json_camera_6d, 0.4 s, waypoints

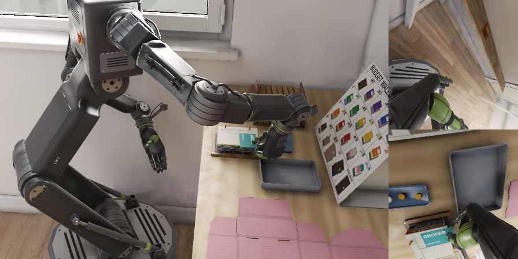R 193 52 1475, -61 7 79, 17 98 5, 3, tips 15 33 124, 16 60 125, 7 44 69, -10 41 60, -22 41 54. L -146 106 1793, 1 57 -82, -51 -70 -50, 96, tips 15 12 123, 21 -106 124, 4 -106 125, -13 -107 122, -28 -104 102. Base. Camera 1616, 3 -86 -51
{"right": {"position": [0.193, 0.052, 1.475], "rotation": [0.775, -0.161, 0.611, 0.167, 0.985, 0.047], "gripper": 0.003, "thumb": [0.015, 0.033, 0.124], "index": [0.016, 0.060, 0.125], "middle": [0.007, 0.044, 0.069], "ring": [-0.010, 0.041, 0.060], "little": [-0.022, 0.041, 0.054]}, "left": {"position": [-0.146, 0.106, 1.793], "rotation": [0.860, -0.424, -0.284, -0.510, -0.700, -0.500], "gripper": 0.096, "thumb": [0.015, 0.012, 0.123], "index": [0.021, -0.106, 0.124], "middle": [0.004, -0.106, 0.125], "ring": [-0.013, -0.107, 0.122], "little": [-0.028, -0.104, 0.102]}, "base": [0.000, 0.000, 0.000]}

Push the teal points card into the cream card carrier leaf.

{"right": {"position": [0.192, 0.056, 1.466], "rotation": [0.781, -0.162, 0.603, 0.204, 0.979, -0.001], "gripper": 0.002, "thumb": [0.015, 0.035, 0.124], "index": [0.016, 0.059, 0.125], "middle": [0.007, 0.044, 0.073], "ring": [-0.010, 0.040, 0.065], "little": [-0.021, 0.039, 0.059]}, "left": {"position": [-0.146, 0.106, 1.794], "rotation": [0.860, -0.424, -0.284, -0.510, -0.700, -0.500], "gripper": 0.096, "thumb": [0.015, 0.012, 0.123], "index": [0.021, -0.106, 0.124], "middle": [0.004, -0.106, 0.125], "ring": [-0.013, -0.107, 0.122], "little": [-0.028, -0.104, 0.102]}, "base": [0.000, 0.000, 0.000]}
